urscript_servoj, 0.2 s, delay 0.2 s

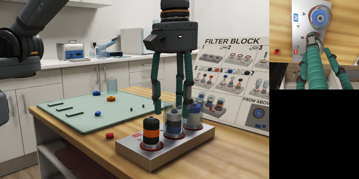R joints -4 62 38 74 -22 79 -131, 452 -356 101, 1 -1 -100, 78 -63 1, 62. Torso joints 722. Base. Camera 40 -687 267, 64 74 -22, 75 -66 -2
servoj([-0.0739, 1.0768, 0.6645, 1.2986, -0.3908, 1.3801, -2.2855])
rq_move(131)
set_torso([0.722])
set_base([0.000, 0.000, 0.0000])

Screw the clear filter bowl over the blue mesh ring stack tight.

servoj([-0.0434, 1.0393, 0.6479, 1.3333, -0.3856, 1.3580, -2.5100])
rq_move(167)
